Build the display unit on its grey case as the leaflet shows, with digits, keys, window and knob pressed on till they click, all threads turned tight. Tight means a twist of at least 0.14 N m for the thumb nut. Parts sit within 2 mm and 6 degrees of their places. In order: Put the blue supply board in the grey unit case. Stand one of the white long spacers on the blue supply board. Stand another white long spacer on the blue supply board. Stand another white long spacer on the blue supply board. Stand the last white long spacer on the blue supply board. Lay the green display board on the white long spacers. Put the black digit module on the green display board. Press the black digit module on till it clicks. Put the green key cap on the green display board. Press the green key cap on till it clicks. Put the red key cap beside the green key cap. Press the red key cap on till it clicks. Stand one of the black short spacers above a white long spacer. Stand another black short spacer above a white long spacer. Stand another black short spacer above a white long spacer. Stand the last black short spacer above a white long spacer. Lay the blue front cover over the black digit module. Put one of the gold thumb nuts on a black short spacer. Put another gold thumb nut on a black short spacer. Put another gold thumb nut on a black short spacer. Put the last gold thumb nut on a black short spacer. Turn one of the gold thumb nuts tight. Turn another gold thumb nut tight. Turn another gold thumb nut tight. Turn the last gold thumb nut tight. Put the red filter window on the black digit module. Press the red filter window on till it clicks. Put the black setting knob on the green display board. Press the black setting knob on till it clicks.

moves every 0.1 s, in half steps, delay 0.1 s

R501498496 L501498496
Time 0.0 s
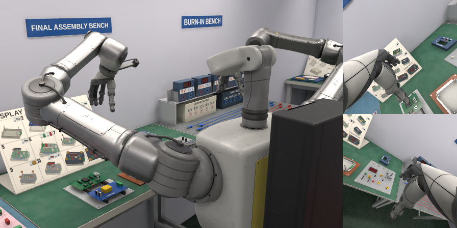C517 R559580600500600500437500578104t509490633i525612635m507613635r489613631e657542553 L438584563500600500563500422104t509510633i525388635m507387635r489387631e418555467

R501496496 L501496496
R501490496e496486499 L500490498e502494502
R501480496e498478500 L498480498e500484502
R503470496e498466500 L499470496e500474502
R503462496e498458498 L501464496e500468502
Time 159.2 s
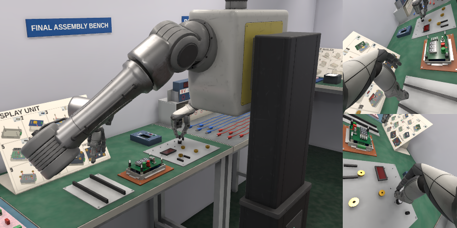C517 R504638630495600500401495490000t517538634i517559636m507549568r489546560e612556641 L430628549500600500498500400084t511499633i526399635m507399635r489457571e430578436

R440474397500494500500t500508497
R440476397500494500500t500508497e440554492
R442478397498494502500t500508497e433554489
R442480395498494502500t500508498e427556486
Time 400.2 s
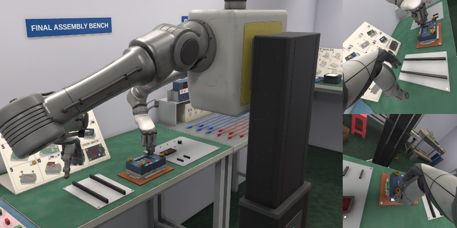C517 R476636582500600500539500408013t515530634i517572635m507547574r489545567e535552639 L417626517500600500498500400084t511499633i526399635m507399635r489457571e433553409

R509470495500482500500i499500500m500500502
R516474490500464500500m500500502
R523480482500440500500m500500502r500500501
R531486475500422500500t500500501m500500502e442486470
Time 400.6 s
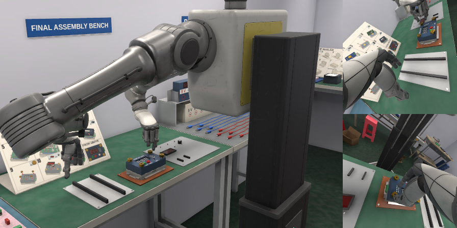C517 R478631581499600500555500416014t515529634i516572635m507547576r489543571e533549639 L417626517500600500498500400084t511499633i526399635m507399635r489457571e433553409

R534492469500406500500m500500502e435486463
R536494467502400498500m500500502e432488456
R535498469502406498500m500500502e440492458
R533502475502418500500m500500502e450494461
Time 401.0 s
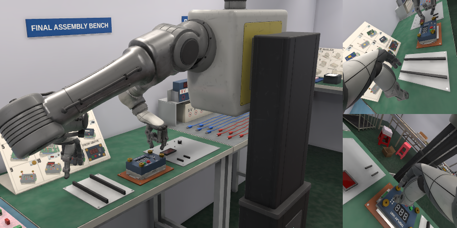C517 R485629575499600500594500467014t515529634i516572635m507547578r489543571e522547633 L417626517500600500498500400084t511499633i526399635m507399635r489457571e433553409

R525506482500440500500
R516506488500460500500
R509504495500480498500
R505502497
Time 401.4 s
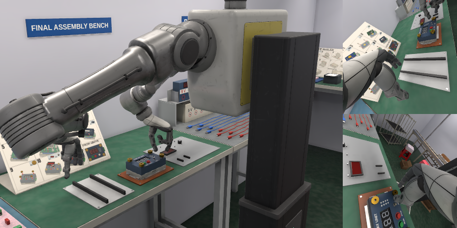C517 R489631571499600499600501506014t515529634i516572635m507546579r489543571e515546627 L417626517500600500498500400084t511499633i526399635m507399635r489457571e433553409

hold
hold
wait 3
R504510501
R504520501
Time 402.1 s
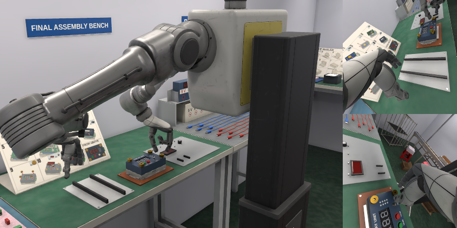C517 R489631571500600500600500507014t515529634i516572635m507546579r489543571e514547626 L417626517500600500498500400084t511499633i526399635m507399635r489457571e433553409

R502524500
R502520500500500502500t500503500i500499500
R502512500t501506500i500496500
hold
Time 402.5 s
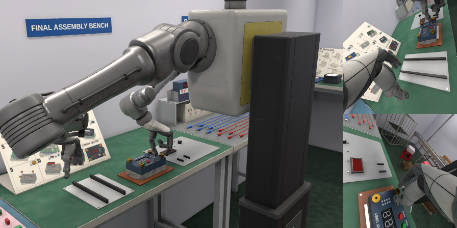C517 R489636571500600500600500506012t515530635i516572635m507546579r489543571e514550625 L417626517500600500498500400084t511499633i526399635m507399635r489457571e433553409

Rt501505500i500496500
Rt500501500i500496500
Ri501495500
Ri500497500
Rt501507498i501497499r500500499
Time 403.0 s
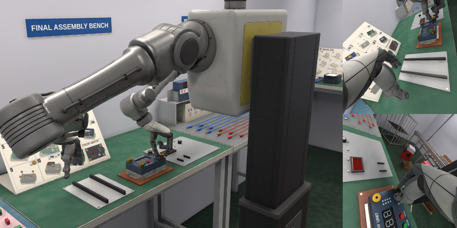C517 R489636571500600500600500506007t516533635i517567636m507547580r489543571e514550625 L417626517500600500498500400084t511499633i526399635m507399635r489457571e433553409

Rt501512497i501493497m500500497r500500497
Rt502514496i502490496
Rt501513497m500500496r500500497
Rt501512496m500500497r500500497
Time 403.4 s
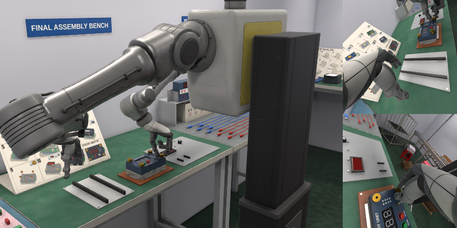C517 R489636571500600500600500506005t516535634i517566635m507547577r489543569e514550625 L417626517500600500498500400084t511499633i526399635m507399635r489457571e433553409

Rt501512496m500500497r500500497
Rt501512496m500500497r500500497
hold
R504498501500502500500t501513496i501489497m500500497r500501497
R502496500500516500500t501514496i501488496m500500497r500501497
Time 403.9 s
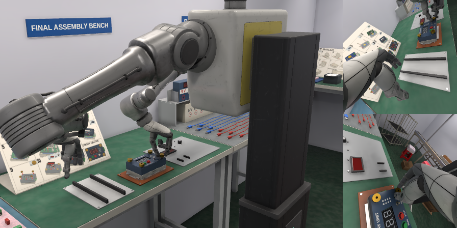C517 R489636571500600500600500506005t516536634i517566635m507547573r489543564e514550625 L417626517500600500498500400084t511499633i526399635m507399635r489457571e433553409

R502496500500536500500t502515496i502487496m500500497
R502498500500566500500t501515496m500501497r500501498
R504498501500590500500t502514496
R504498501500592500500t501514496m500501499r500502499e564512543
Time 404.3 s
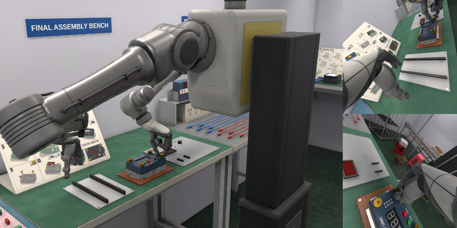C517 R489636571500600500596500473004t516536634i517566635m507548568r489545561e522552630 L417626517500600500498500400084t511499633i526399635m507399635r489457571e433553409

R504498501500576500500t501511497i501490497
R502496500500530502500t500504499i500497499r500500501
R502496498498482502500t500500499i500501500r500499501
R502496498500434500500t500499500
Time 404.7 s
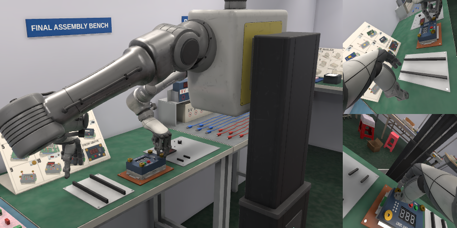C517 R489636571500600500579500439006t516535635i517566635m507548568r489546561e527553634 L417626517500600500498500400084t511499633i526399635m507399635r489457571e433553409

R502498500500404500500i500501500
R502498500500386500500e424478447
R504500501502388500500t500504499i499498499m499499512r500498510
R504498501502406500500t501509498i500493498m499499511r500498509
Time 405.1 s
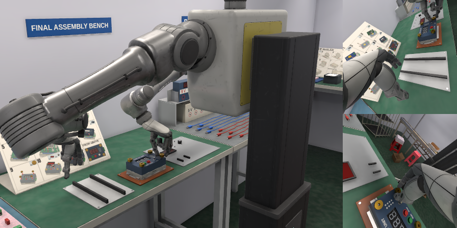C517 R489636571500600499600500492008t516534635i517568635m507548568r489545561e517551627 L416626517500600500498500400084t511499633i526399635m507399635r489457571e433553409

R504500501502434500500t501513496i501488497m500500504r500500503
R504498501502478500500t501515495i502487496m500500497r500500497
R504498501502522500500t501514495r500500497
R502498500500566500500t501514496m500500497r500500497
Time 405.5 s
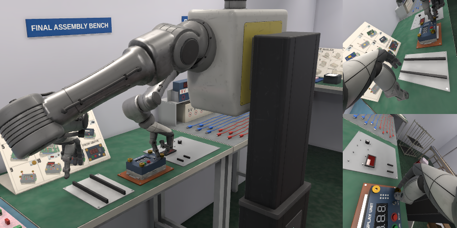C517 R489636571500600500593500537004t516536634i517566635m507547575r489544567e510548622 L417626517500600500498500400084t511499633i526399635m507399635r489457571e433553409

R502498500498596500500t501514496m500500497r500501497e546516538
R502498500498612500500t501514496m500500497r500501497
R502498500500616500500t501514496m500500497r500501497
R502498500500616500500t501514496m500500497
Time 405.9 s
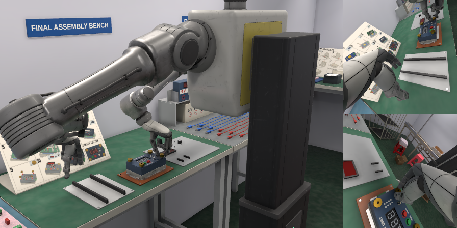C517 R489636571500600500595500469004t516536634i517566635m507547571r489545563e523552631 L417626517500600500498500400084t511499633i526399635m507399635r489457571e433553409

R504498501498614502500t501514495m500501497r500501498e595516552
R502498500498612502500t501514495r500501499
R502498500498606502500t501514495m500501499r500501499
R502498498498590502500t501514496
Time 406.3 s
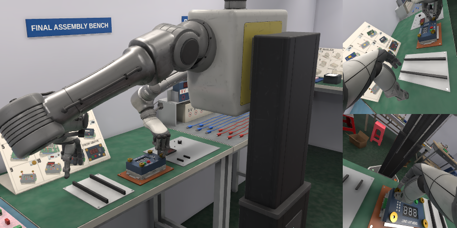C517 R489636571501600501544500410004t516536634i517566635m507548568r489546561e542556641 L417626517500600500498500400084t511499633i526399635m507399635r489457571e433553409

R504498499498564502500t500510497i501491497
R502498498500524502500t500504499i500497499
R502498498500486502500t500500499i500501500
R502498498500444502500t500499500
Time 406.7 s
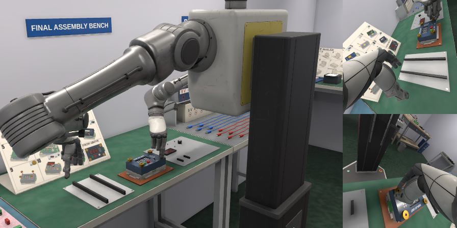C517 R489636571500600500511500401006t516535634i517566635m507548568r489546560e549557642 L417626517500600500498500400084t511499633i526399635m507399635r489457571e433553409

R502496498500414500500i500501500
R502496500500394500500i500501500e393476460
R502496500500384500500t500499500i500501500
R502498500502380500500
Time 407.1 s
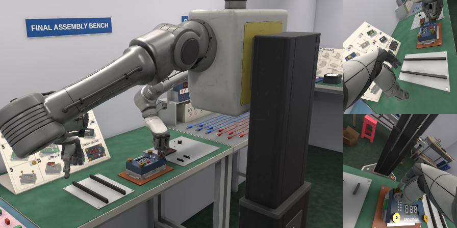C517 R489636571499600500559500419008t516534634i517568635m507548568r489546560e536554638 L417626517500600500498500400084t511499633i526399635m507399635r489457571e433553409

R502498498502378500500m500499501r500499501
R504498499502380498500t500498500m500500502r500498504e412478441
R504500501502384498500t500502500m500499512r500497511
R502500500504404501500t501505500i500497500
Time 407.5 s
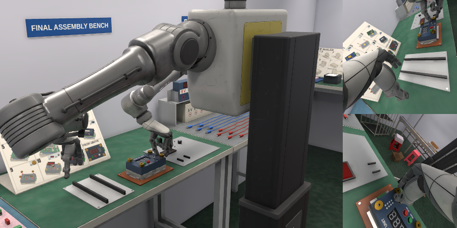C517 R489636571500600499600500500010t515532634i517569635m507548570r489544563e514549625 L417626517500600500498500400084t511499633i526399635m507399635r489457571e433553409

R502498500502434500500r500500506
R504498501502478500500t500499500
R504498501502522500500t500504499
R504498501500566500500t501510497i501493498m500500498r500500498
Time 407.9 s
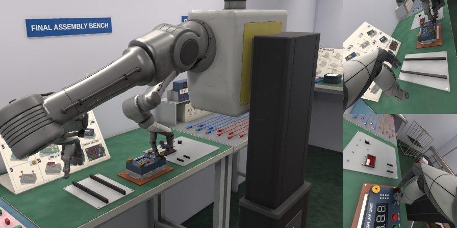C517 R489636571500600500593500537007t516534635i517568635m507547580r489543571e510548622 L417626517500600500498500400084t511499633i526399635m507399635r489457571e432553409

R502498500500596500500t502516495i502489496m500500496r500500497e547516536
R502500502500612500500t501515495i502489496r500500497
R502498500500614500500t501514496i501489497m500500497r500500497
R504498501498614502500t501513496m500500497r500500497e584516555
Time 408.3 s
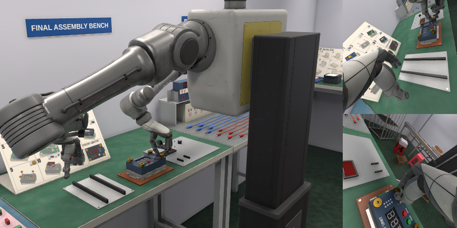C517 R489636571500600501598500478004t516536634i517566635m507547577r489544569e519551628 L417626517500600500498500400084t511499633i526399635m507399635r489457571e433553409

R504498501498616502500t501513496m500500497r500500497
R502498500498612502500t501514496i502489496m500500497r500500497
R502498500498606502500t501514496m500500497r500501497
R502498500498588502500t501514496m500500497r500501497
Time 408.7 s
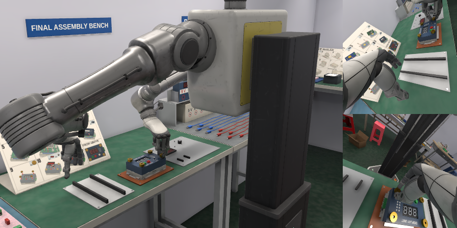C517 R489636571500600501552501415004t516536634i517565635m507547573r489544565e537555639 L417626517500600500498500400084t511499633i526399635m507399635r489457571e433553409

R504498499498566502500t501511497i501492498
R502498498500526502500t500504499i500497499m500500501r500499501
R502498498500486502500t500500499i500501500m500500502r500499502
R502498498500444500500t500499500
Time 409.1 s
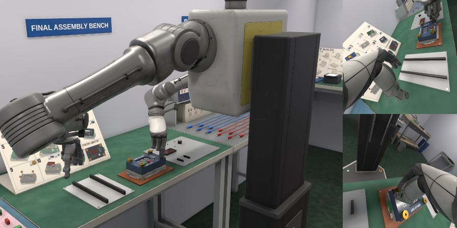C517 R489636571500600500509500400005t516535634i517566635m507547571r489544562e550557643 L417626517500600500498500400084t511499633i526399635m507399635r489457571e433553409

R502498498500414500500i500501500
R502496498500394500500t500499500e393476460
R502496498500384500500i500501500
R502496500502380500500
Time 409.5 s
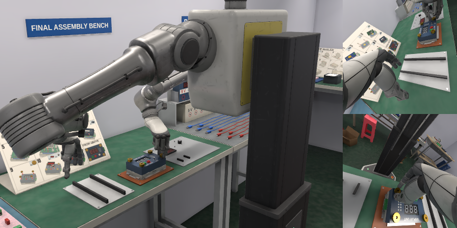C517 R489636571499600500559500419008t516533634i517568635m507547572r489544564e536554638 L417626517500600500498500400084t511499633i526399635m507399635r489457571e433553409

R504498501502380498500t500499500
R504500501502380498500t500498500m500500502r500500502e414478441
R504500501502384500500t500501500m499500508r500500507
R502500500502404500500t501504500i500497500r500500507
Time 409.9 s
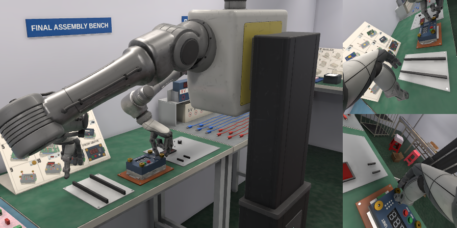C517 R489636571500600499600500490010t516532634i517569635m507547573r489544565e517551627 L417626517500600500498500400084t511499633i526399635m507399635r489457571e433553409

R502500500502432500500
R504498501502478500500t501504500
R504498501502522500500t500503499
R502498500502566500500t501508498i501493498m500500497r500500497
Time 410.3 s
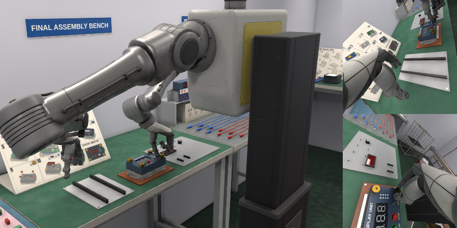C517 R489636571500600499593500537007t516534634i517568635m507547580r489544571e510548622 L417626516500600500498500400084t511499633i526399635m507399635r489457571e433553409

R502498500500598500500t501514496i501488496e545516536
R502498500500612500500t501513496m500500497r500500497
R502498500498614500500t501514496i502488496m500500497r500500497
R502498500498616502500t501514496m500500497r500500497
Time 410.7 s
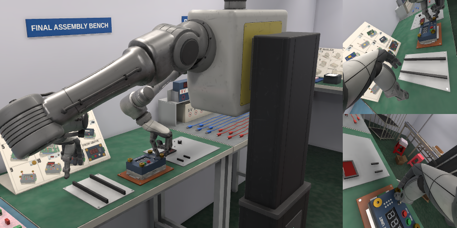C517 R489636571500600501598500479004t516536634i517566635m507548577r489544568e519551628 L417626517500600500498500400084t511499633i526399635m507399635r489457571e433553409

R504498501498616502500t501513496m500500497r500500497e594514554
R504498501500612502500t501513496m500500497r500501497
R502498500498606502500t501514496m500500497r500501497
R502498500498588502500t501514496m500500497r500501497
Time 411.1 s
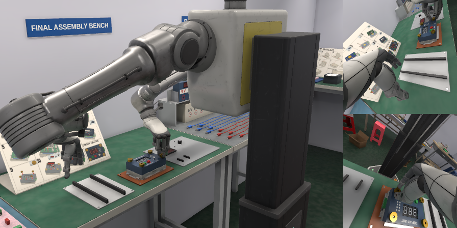C517 R489636571500600501552501415004t516536634i517566635m507548573r489544564e537554639 L417626517500600500498500400084t511499633i526399635m507399635r489457571e433553409

R504498501498568502500t501514496m500500497
R502498498498540502500t501514495m500500497r500501498
Rt501514495m500501497
Rt501514495r500501499
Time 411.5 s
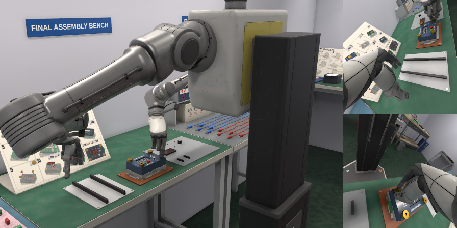C517 R489636571500600500506500400004t516536634i518566635m507548569r489545561e551557643 L417626517500600500498500400084t511499633i526399635m507399635r489457571e433553409

Rt501514496
R504498499500498500500t501511497i501492498
R504498499500488500500t500504499i500497499
R502498498500472500500t500500499i500501500
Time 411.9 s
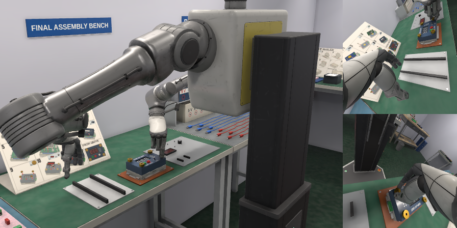C517 R489636571500600500506500400005t516535634i517566635m507549568r489546560e552557643 L417626517500600500498500400084t511499633i526399635m507399635r489457571e433553409

R502498498500442500500t500499500
R502496498502412500500i500501500
R502496500502394500500t500499500
R502496500500384500500i500501500e391478449
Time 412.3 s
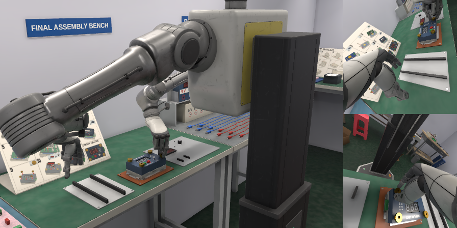C517 R489636571499600500559501419009t516533634i517568635m507549568r489546560e536554638 L417626517500600500498500400084t511499633i526399635m507399635r489457571e433553409

R502498500500380498500
R504498501502380498500
R504500501502380500500t500498500m500500502r500499503e414480441
R504500501502384500500t500501500i499500500m500498513r500497511
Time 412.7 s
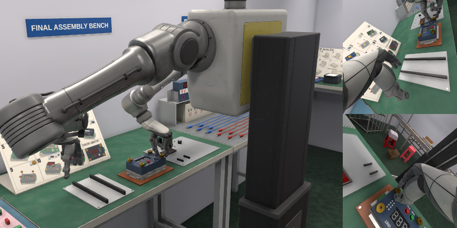C517 R489636571500600499598500480010t516533634i517569635m507549568r489546560e521551630 L417626517500600500498500400084t511499633i526399635m507399635r489457571e433553409

R502500500502404500500t500504500i499497500
R502498500504434501500
R504498501502478500500t500504500i500496500
R504500501502522500500t500503499i500497499
